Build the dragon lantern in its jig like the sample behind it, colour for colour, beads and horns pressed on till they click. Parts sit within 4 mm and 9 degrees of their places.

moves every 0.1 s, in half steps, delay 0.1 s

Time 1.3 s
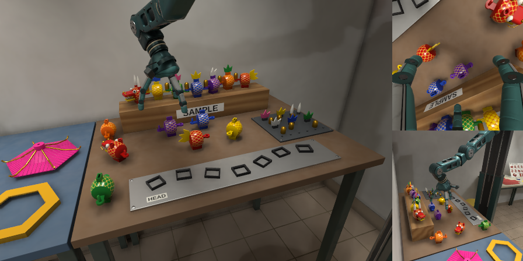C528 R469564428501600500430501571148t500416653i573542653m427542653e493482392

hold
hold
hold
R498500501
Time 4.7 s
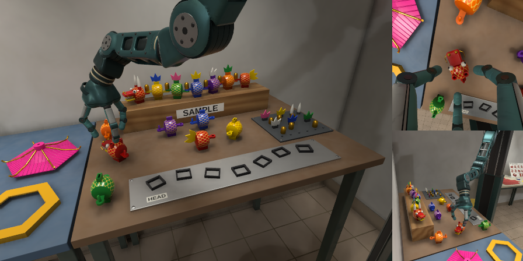C528 R430576401500600500600500508072t500456652i538522653m462522653e498506363

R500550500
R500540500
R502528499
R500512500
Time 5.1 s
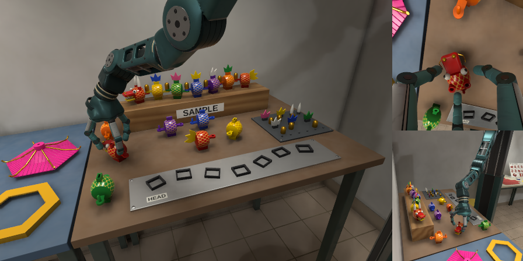C528 R430586401501600500600499508072t500456652i538522653m462522653e495503365

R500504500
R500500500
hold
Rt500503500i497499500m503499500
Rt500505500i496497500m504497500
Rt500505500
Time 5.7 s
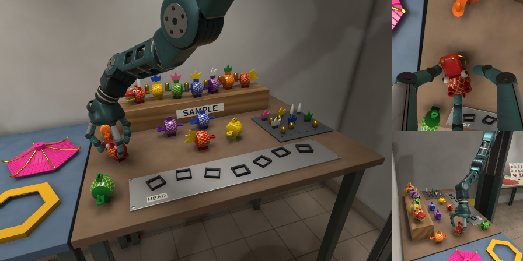C528 R430588401501600500600499508071t500456652i538522653m462522653e495502366

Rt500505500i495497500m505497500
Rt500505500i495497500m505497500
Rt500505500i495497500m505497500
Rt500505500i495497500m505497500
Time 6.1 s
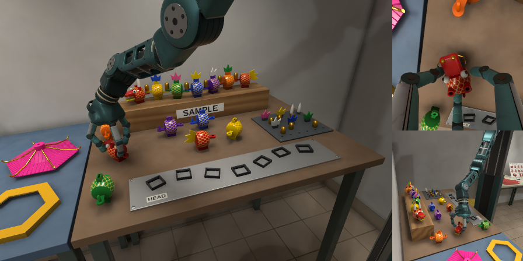C528 R430588401501600500600499508058t500463652i532519653m468519653e495502366

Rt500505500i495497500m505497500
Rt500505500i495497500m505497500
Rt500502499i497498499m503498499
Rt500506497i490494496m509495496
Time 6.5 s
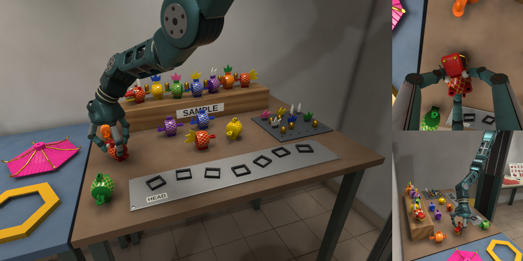C528 R430588401501600500600499508049t500468653i529517653m471516653e495502366

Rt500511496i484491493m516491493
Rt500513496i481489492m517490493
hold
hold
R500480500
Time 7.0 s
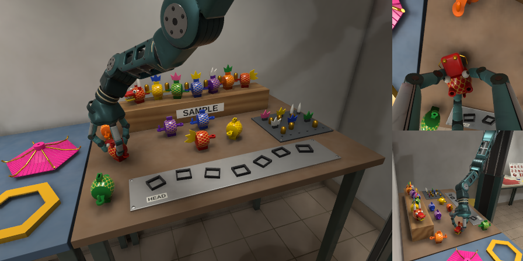C528 R430588401501600500600499508046t500469652i528516652m473516652e495502366

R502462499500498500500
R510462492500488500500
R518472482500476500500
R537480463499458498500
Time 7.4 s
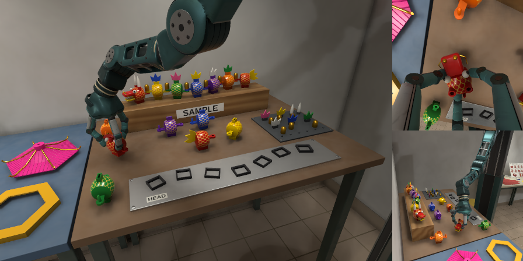C528 R431582401501600500599499512046t500469652i528516652m473516652e498505363

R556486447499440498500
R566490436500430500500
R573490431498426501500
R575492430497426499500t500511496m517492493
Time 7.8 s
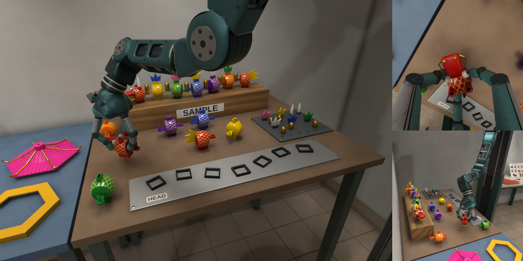C528 R441579390500600501587499550046t500469652i528516652m473516652e507511357

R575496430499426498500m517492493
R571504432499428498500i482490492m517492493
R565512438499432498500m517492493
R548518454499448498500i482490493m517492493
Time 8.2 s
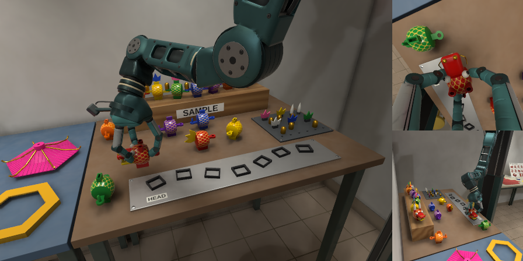C528 R457578375500600501549499587046t500469652i528516652m473516652e517516349

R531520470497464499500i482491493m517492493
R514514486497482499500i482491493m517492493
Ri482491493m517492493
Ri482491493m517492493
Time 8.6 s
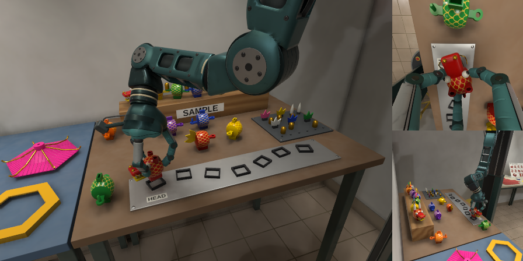C528 R465581368499600501522500598046t500469652i528516652m473516652e521517345

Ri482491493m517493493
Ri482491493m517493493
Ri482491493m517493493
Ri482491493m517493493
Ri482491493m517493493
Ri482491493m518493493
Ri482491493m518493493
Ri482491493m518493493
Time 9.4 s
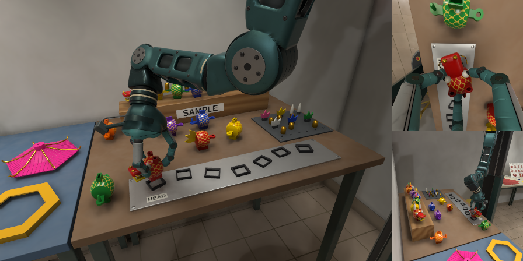C528 R465581368500600500522500598046t500469652i528516652m473516652e521517345

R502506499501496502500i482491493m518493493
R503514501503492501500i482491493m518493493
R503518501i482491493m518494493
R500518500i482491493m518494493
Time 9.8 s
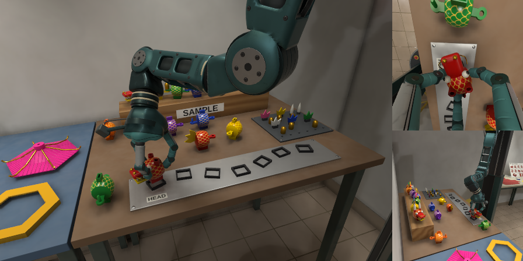C528 R465583368500600501519499598046t500469652i528516652m473516652e521517345

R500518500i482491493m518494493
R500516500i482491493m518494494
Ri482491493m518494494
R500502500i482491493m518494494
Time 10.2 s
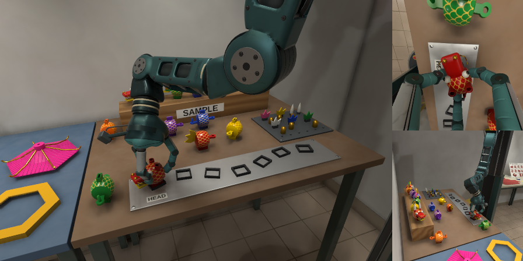C528 R465587368499600501519499598046t500470652i528516652m473516652e520517345

Ri482491493m518494494
Ri482491493m518494494
Rt500508497i486493495m514496495
R500502500t500503499i495498499m505498499
Rt500499500i501500500m499500500
Rt500499500m499501500
Rt500498500i501501500m498501500
Rt500498500i502501500m498501500
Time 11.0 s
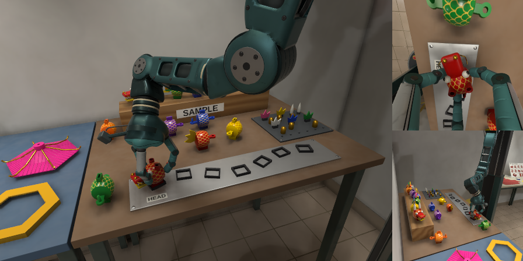C528 R465587368499600502519499598050t500468652i530517652m471517652e520517346

Rt500494500i505503500m495503500
Rt500492500i506503500m494503500
Ri504502500
hold
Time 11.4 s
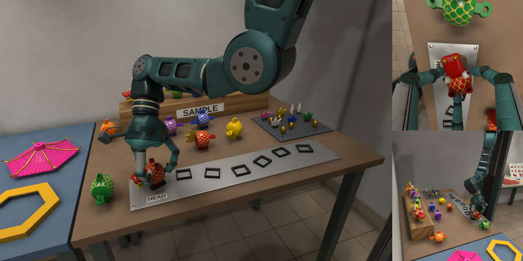C528 R465587368499600501519499598062t500461652i535520653m466519652e520517346

Rt500499501
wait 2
R500480500
R500460500
R504452505500504500500
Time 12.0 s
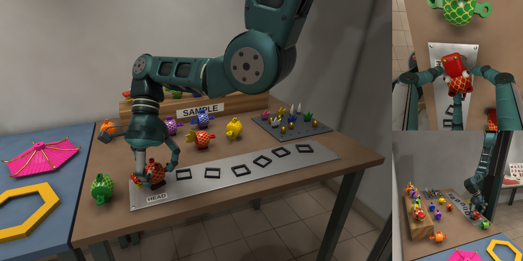C528 R465586368499600501519499598065t500459653i535520653m465520652e521517345

R512450512500510500500
R531452537502524504500
R549458562502538506500
R569472582502544504500
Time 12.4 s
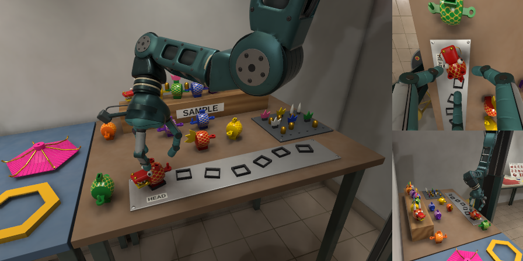C528 R468575372498600502527498596065t500459653i535520653m465520652e524518344

R581488590503544503500
R586500592504542500500
R586504592504540498500
R587508590504538498500
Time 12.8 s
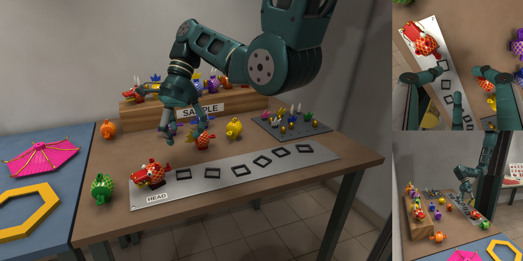C528 R484571390496600505556498583065t500459653i535520653m465520652e529518345

R589510589501534497500
R594512586498532496500
R594510585497530497500
R594508580495528498500
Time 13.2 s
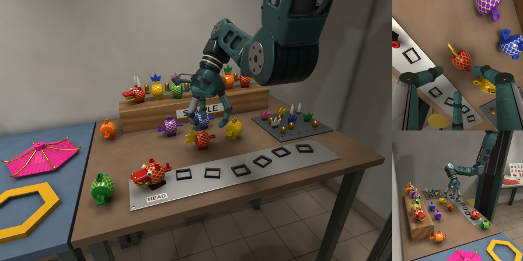C528 R504573409498600505576498565065t500459653i535520653m465520652e531517353

R590504575495526498500
R571502555495520498500
R548500537497514499500
R523500519
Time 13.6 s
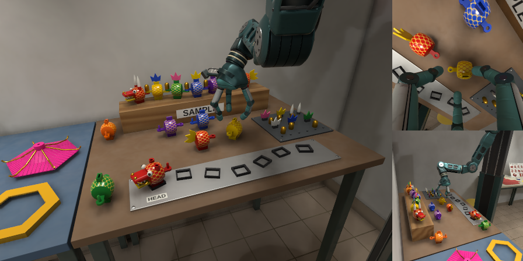C528 R522574425499600500587500549065t500459653i535520653m465520652e536513367

R507500506499502498500
hold
R497500499
hold
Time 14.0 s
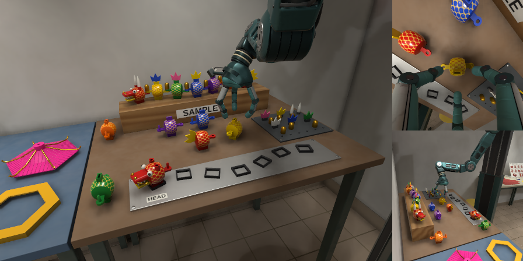C528 R525574427500600499588500547065t500459653i535520653m465520652e537511370

hold
hold
R500518500
R498538501502500499500
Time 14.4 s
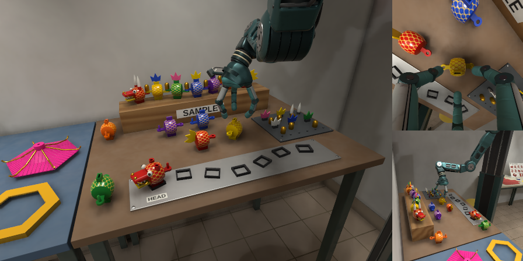C528 R525575427500600500588500547065t500459653i535520653m465520652e537511370

R498548501
R500546500
R500536500
R500524500
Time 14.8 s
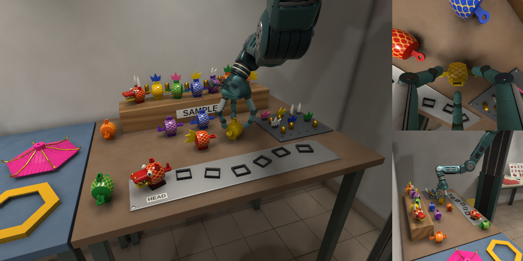C528 R525584427501600500588499547065t500459653i535520653m465520652e537511371

R500514500
hold
hold
hold
Rt500506500i496497500m504498500
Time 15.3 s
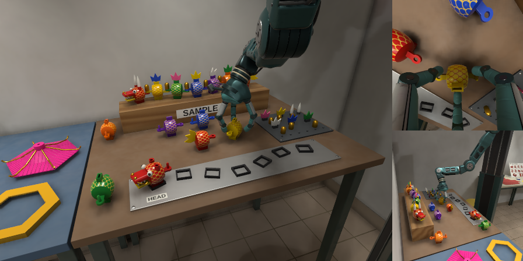C528 R525587427500600500588499547065t500459653i535520653m465520652e537510372

hold
Rt500506500i495497500m504498500
Rt500506500i495497500m504498500
Rt500506500i496497500m504498500
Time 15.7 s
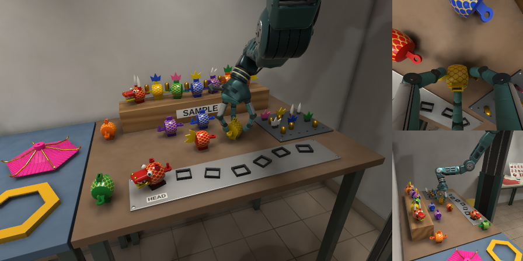C528 R525587427500600500588499547055t500465653i531518653m468518652e537510372

Rt500506500i496497500m504498500
Rt500506500i495497500m504498500
Rt500500499i500500499m504498500
Rt500503499i497498499m502499500
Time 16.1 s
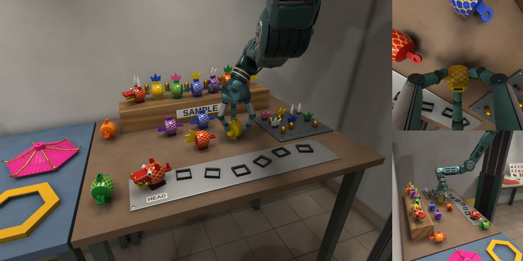C528 R525587427500600500588499547047t500470653i528516653m472516653e537510372

Rt500507497i492496497m506497498
Rt500511497i488493496m509495496
Ri487492496m511494496
Rt500510497
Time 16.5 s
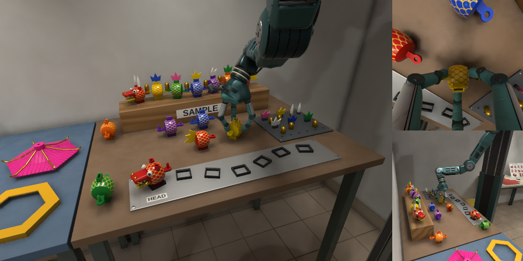C528 R525587427500600500588499547045t500471653i528516652m473515652e537510372

hold
hold
R500478500
R498460496500502500500
R487460475500512500500
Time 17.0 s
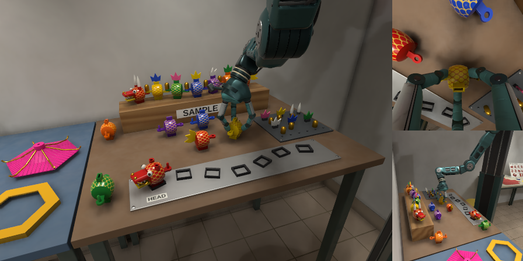C528 R525585427500600500588499547044t500471653i528516653m473515652e537511371

R475466450499524498500
R460468419499536498500
R446468397501544497500
R434472389499546498500
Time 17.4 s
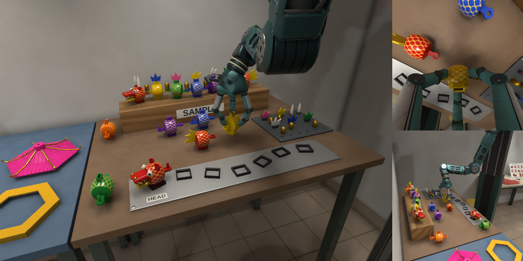C528 R520577417502600500595499532044t500471653i528516653m473515652e535516357

R423480393499546498500
R414492402500546500500
R406502409501546502500
R405514416502546504500
